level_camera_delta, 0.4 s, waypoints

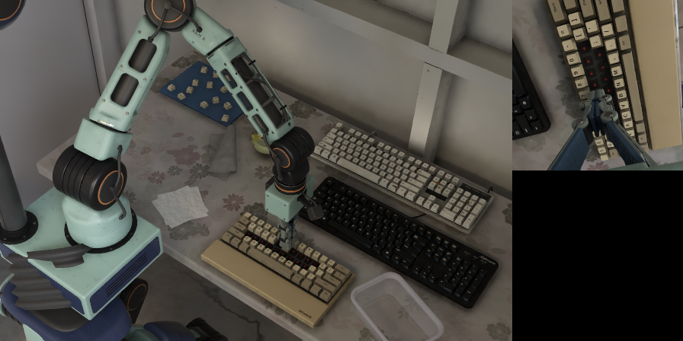R 72 1287 1060, 0 100 1, -60 1 -80, 0. Base. Camera 1332, 0 71 70, 100 0 0

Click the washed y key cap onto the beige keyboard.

R498494504499496501501 B500500500
